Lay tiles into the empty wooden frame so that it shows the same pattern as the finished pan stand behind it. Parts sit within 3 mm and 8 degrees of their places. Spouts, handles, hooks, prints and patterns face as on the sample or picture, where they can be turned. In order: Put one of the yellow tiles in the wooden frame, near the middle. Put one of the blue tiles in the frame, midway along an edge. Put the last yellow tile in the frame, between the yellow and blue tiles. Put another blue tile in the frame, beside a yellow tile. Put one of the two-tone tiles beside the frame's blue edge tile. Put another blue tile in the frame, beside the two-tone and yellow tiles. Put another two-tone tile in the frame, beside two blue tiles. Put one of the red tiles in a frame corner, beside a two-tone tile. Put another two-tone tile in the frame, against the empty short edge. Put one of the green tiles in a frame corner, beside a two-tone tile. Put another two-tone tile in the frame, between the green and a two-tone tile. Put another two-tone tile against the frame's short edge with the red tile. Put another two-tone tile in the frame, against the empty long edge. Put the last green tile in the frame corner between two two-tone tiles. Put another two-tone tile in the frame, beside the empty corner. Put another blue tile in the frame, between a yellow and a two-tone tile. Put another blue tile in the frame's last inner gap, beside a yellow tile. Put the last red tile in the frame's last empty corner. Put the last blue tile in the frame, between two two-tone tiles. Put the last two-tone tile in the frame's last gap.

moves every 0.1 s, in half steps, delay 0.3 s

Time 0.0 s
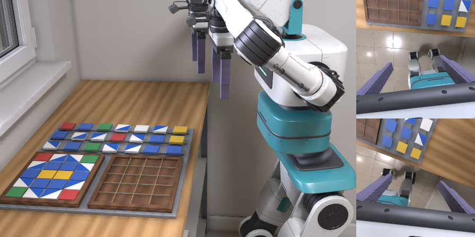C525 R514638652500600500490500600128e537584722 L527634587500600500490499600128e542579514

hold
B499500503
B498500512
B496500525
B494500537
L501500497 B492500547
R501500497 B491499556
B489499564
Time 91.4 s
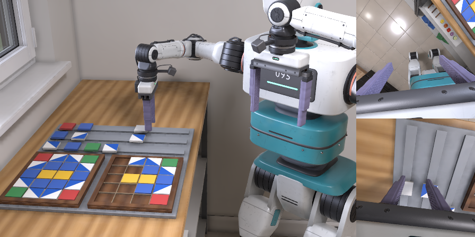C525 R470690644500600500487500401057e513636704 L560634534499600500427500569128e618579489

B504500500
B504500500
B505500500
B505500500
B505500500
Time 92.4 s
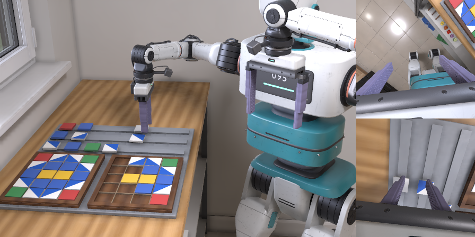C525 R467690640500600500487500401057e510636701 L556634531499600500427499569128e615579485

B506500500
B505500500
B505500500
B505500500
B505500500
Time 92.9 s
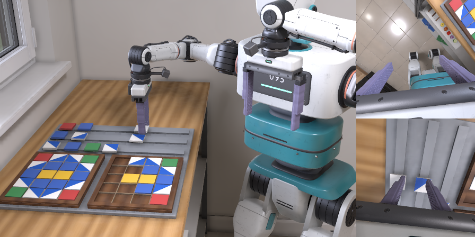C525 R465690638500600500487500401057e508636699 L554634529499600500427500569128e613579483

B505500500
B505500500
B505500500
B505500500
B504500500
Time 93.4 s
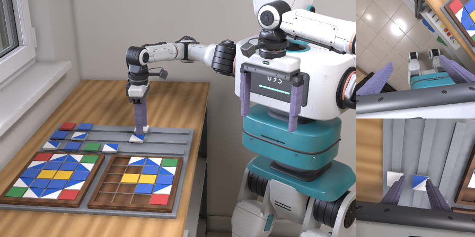C525 R463690636500600500487500401057e506636697 L552634527499600500427500569128e611579481

B504500500
B504500500
B503500500
B503500500
hold
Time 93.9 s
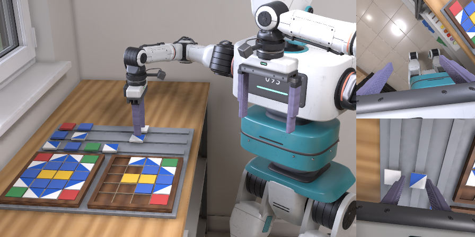C525 R462690634500600500487500401057e504636695 L551634525499600500427499569128e609579479

B502500500
B502500500
B502500500
hold
B501500500
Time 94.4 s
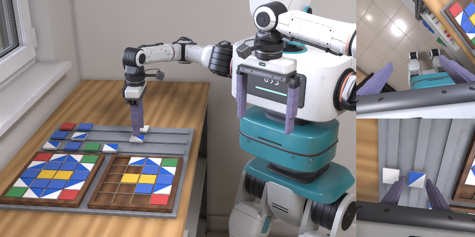C525 R461690633500600500487500401057e503636694 L550634524499600500427499569128e609579478

hold
hold
hold
hold
R500504500
R497510499
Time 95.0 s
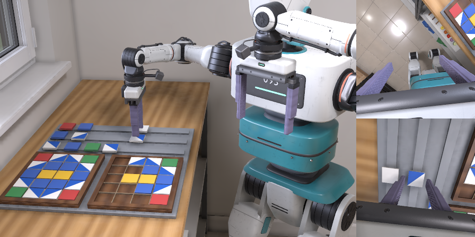C525 R460690633500600500487500401057e503636694 L550634524499600500427500569128e608579478

R497516499
R497522499
R498524501
R500522500
R500514500
R500508500
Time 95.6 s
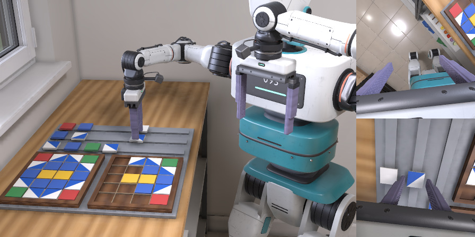C525 R460694633500600500487500401057e503636694 L550634524499600500427499569128e608579478

R500504500
hold
hold
R500500500500500500485
hold
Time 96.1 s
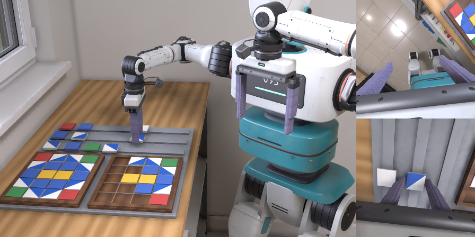C525 R460697633500600500487500401057e503635694 L550634524499600500427499569128e608579478

hold
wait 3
R500494500
R499486498
R499474485
R498462467e464498483
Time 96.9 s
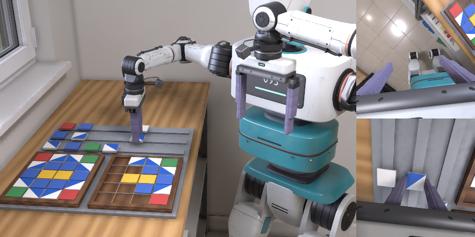C525 R460697633500600500487500401047e503635694 L549634524499600500427500569128e608579478

R498464441
R497476416
R498490401
R499498394
R497500393
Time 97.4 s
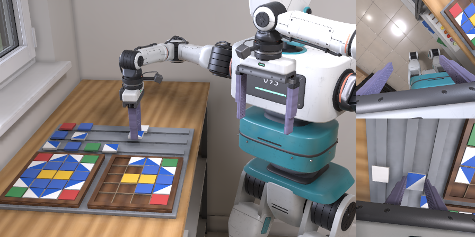C525 R459689621500600500487500401047e491632688 L550634524499600500427500569128e608579478

R497500393
R497498393
R499498392e442462406
R497500393e451462403
R495500393e460468397
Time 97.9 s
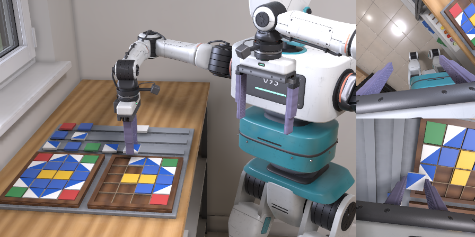C525 R458689589500600501487501401047e468621666 L549634524499600500427500569128e608579478

R497500393e469476398
R497498393e477482398
R497500394e485486397
R498502396e493490400
R497508405
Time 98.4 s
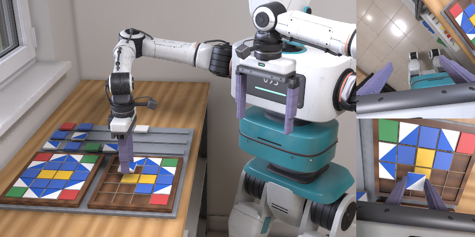C525 R457689562500600501487501401047e458613637 L549634524500600500427500569128e608579478

R497514422
R498516448
R498512471
R498508488
hold
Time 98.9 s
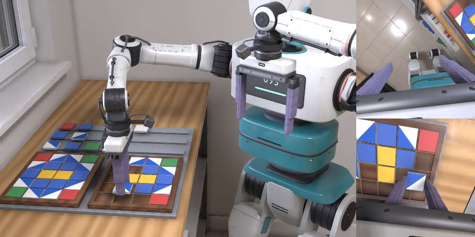C525 R457692539500600500487500401047e457613613 L549634524499600500427500569128e608579478

R500500500
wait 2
R500504500
R502510499
R502512499
R500510500
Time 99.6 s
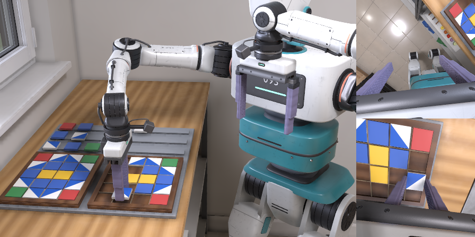C525 R456692538500600500487500401047e457613612 L550634524499600500427499569128e608579478

R500508500
R500504500500500500510
R500502500
hold
hold
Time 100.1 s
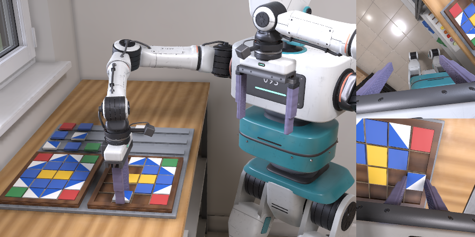C525 R457695538500600500487500401047e457615612 L549634524499600500427499569128e608579478

hold
hold
hold
hold
hold
hold
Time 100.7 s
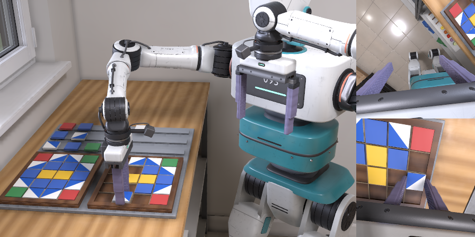C525 R457695538500600500487500401057e457615612 L550634524499600500427499569128e608579478

R501492502
R498482507500498500500
R494472525
R488470547500498500500
R481478571e497488573
R479490587500498500500e500494587
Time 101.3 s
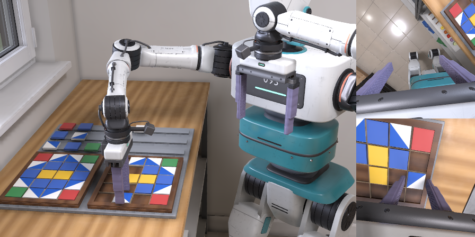C525 R456692539500600500488500401057e457613615 L550634524499600500427499569128e608579478

R478498596e504506592
R476500598502498499500e510510590
R476500598502498499500
R476500598502498499500
R476500598502498499500
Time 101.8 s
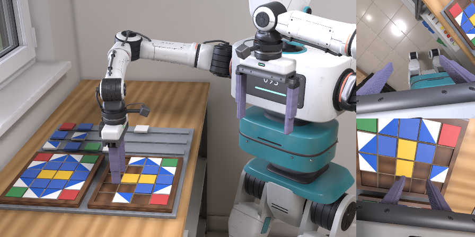C525 R451689560500600499490499401057e458613638 L549634524499600500427499569128e608579478

R476500596500496500500
R476500598
R476500598502498499500
R476504596
R478506591502498499500
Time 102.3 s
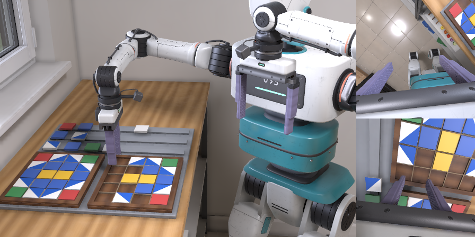C525 R445688587500600499492499400057e467620663 L549634524499600500427499569128e608579478

R482512577
R484516561
R490514538501498502500
R494510519
R498506507
